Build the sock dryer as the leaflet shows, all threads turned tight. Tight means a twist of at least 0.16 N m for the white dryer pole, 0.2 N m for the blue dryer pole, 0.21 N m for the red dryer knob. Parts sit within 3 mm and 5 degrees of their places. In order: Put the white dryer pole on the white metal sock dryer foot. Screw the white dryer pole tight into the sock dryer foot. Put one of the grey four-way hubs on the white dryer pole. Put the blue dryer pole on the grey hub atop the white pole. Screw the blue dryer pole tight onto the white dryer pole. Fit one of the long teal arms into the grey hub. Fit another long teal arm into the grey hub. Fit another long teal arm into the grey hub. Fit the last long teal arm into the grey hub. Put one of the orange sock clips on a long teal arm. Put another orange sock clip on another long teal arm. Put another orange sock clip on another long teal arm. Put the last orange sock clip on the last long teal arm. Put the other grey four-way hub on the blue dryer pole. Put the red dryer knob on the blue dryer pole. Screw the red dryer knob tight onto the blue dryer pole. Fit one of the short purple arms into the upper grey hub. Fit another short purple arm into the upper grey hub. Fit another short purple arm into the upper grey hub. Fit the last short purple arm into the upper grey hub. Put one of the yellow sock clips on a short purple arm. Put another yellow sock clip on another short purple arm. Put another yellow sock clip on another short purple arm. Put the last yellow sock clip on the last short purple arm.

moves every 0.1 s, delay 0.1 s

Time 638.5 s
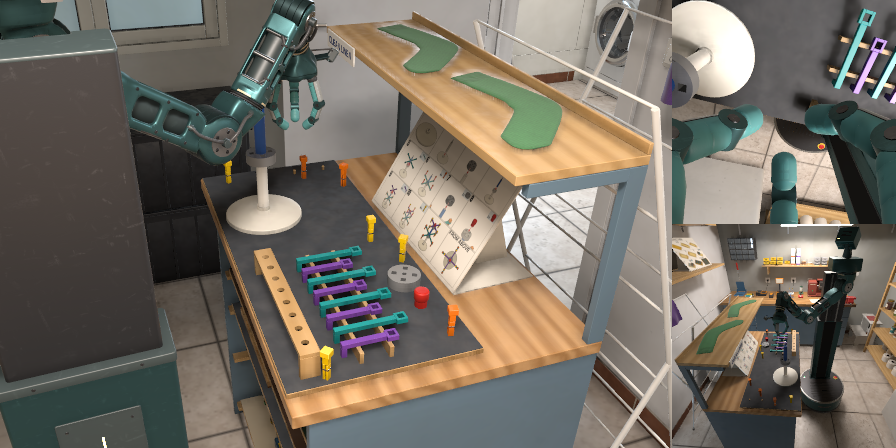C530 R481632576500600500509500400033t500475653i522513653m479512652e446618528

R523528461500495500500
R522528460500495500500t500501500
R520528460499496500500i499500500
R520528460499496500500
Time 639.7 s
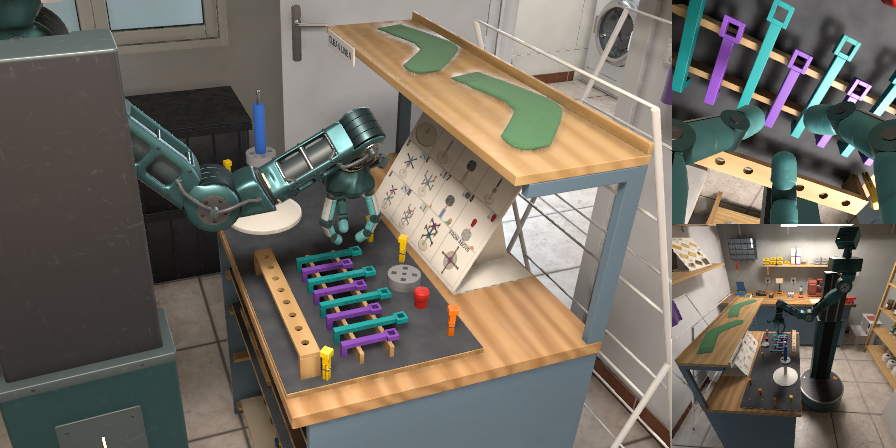C530 R508669522500600500526500403031t500477653i521512653m479512652e451631492

R513526456500497499500
R512525455500497499500
R510524458500497500500
R508523462500497500500
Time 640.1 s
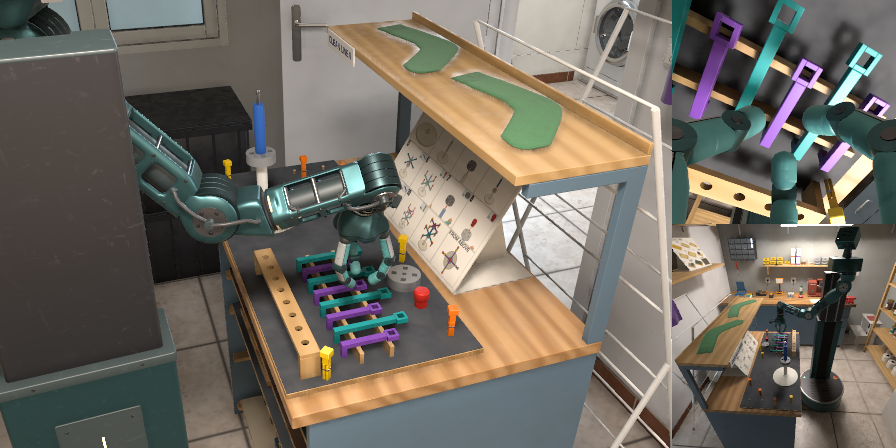C530 R513680503500600500530500405030t500477653i520512653m479512652e453630483

R506522471
R504521481500499499500
R502516490
hold
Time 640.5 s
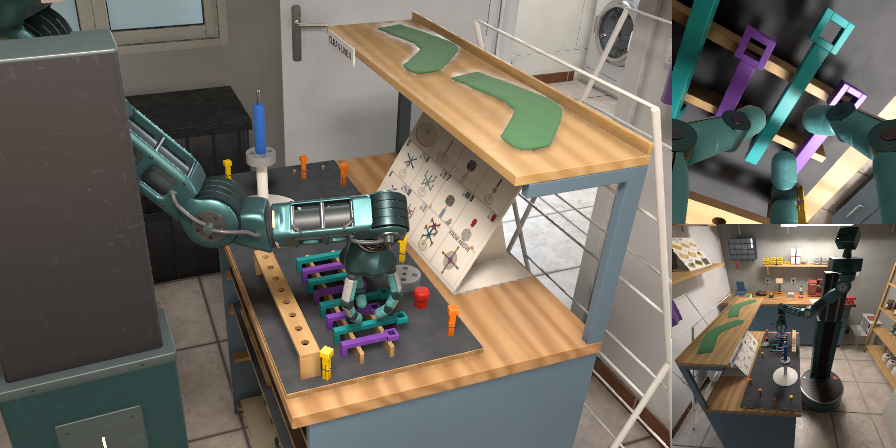C530 R515688494500600501532500405030t500477653i520512653m479512652e455629479

hold
hold
hold
R499507501500499500500
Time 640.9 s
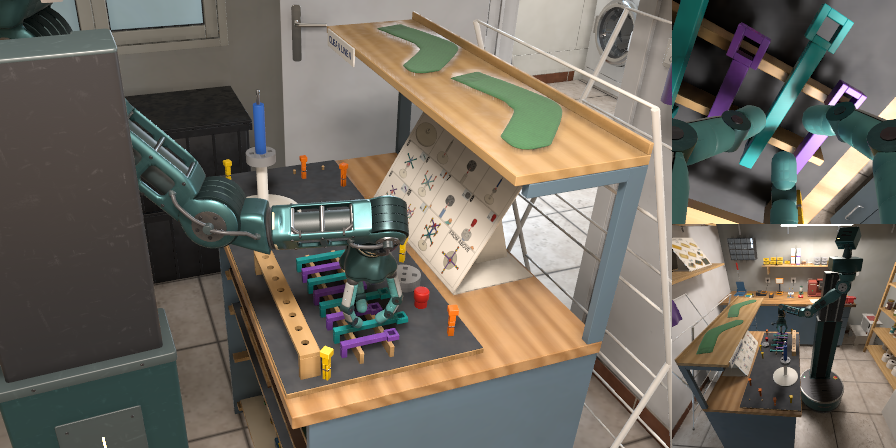C530 R515689494501600500532500405030t500477653i520512653m479512652e454629479

R499513501
R499513501
R500509500
R500506500
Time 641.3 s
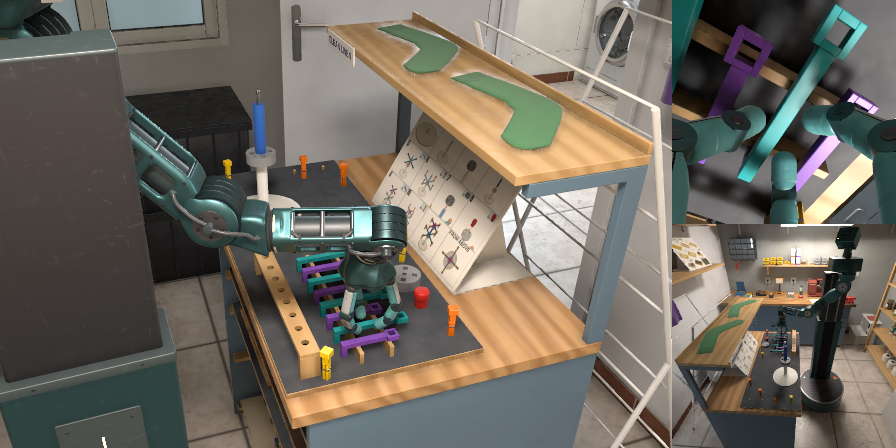C530 R515693494500600500533500405030t500477653i520512653m479512652e455629479

R500504500
hold
hold
Rt500503500i497499500m502499500
Rt500506500i496497500m504498500
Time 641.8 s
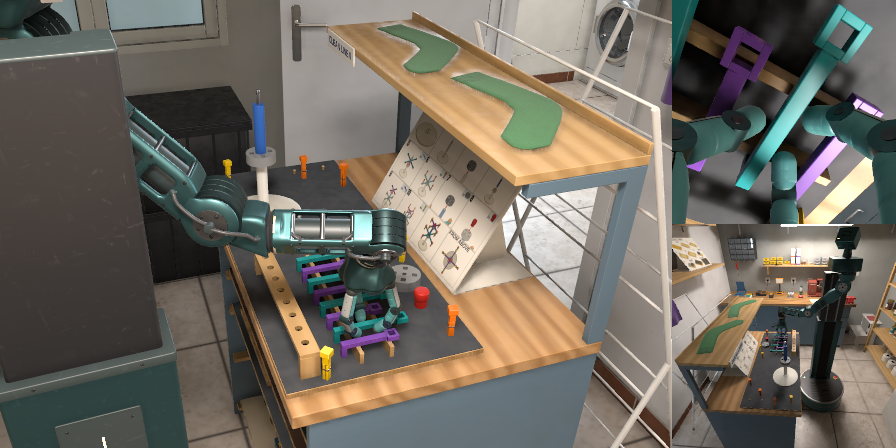C530 R515695494500600500533500405030t500477653i520512653m479512652e455629479

Ri495497500
Rt500506500i495497500m504498500
Rt500506500i495497500m504498500
Rt500501499i499500499m504498500
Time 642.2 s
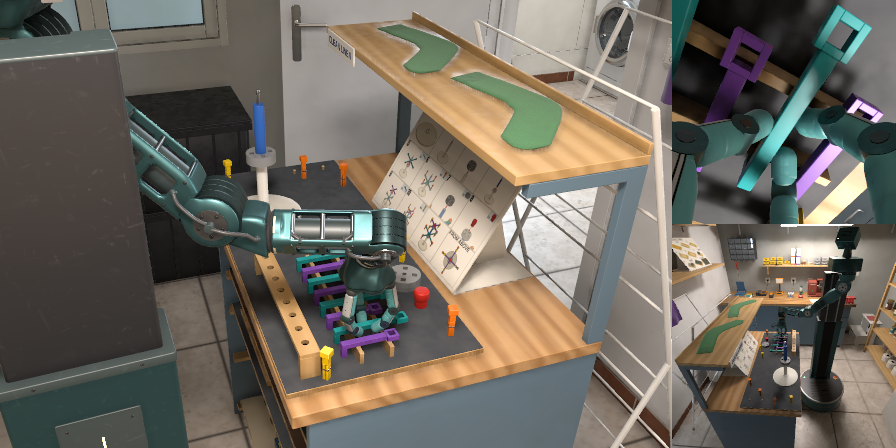C530 R515695494500600500533500405019t500483653i515509653m483510653e455629479

Rt500500499i500500499m505497500
Rm505497499
Rm506497500
Rt500504499i497498499m503498499
